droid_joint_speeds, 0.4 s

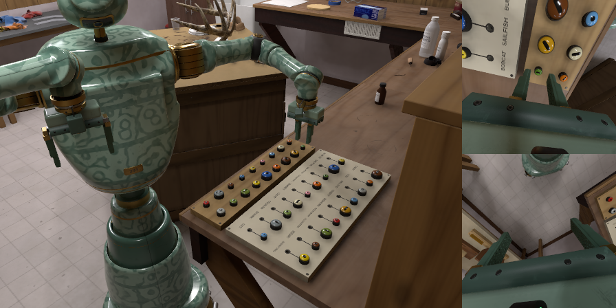R joints 116 38 -85 127 -105 116 -128, 324 -126 236, 0 0 -100, 0 100 0, 110. L joints 107 112 -110 111 -128 100 -96, 253 565 45, 1 -1 -100, -91 -42 0, 31. Torso joints 377. Base. Camera 1139 -138 699, -76 36 -54, 45 89 -3

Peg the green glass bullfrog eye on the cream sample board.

[0.01, 0.00, 0.01, 0.00, 0.01, 0.01, 0.00, 0.00, 0.05, -0.03, -0.21, -0.06, 0.03, -0.22, 0.09, 0.72, -0.003, 0.000, 0.000, 0.000]
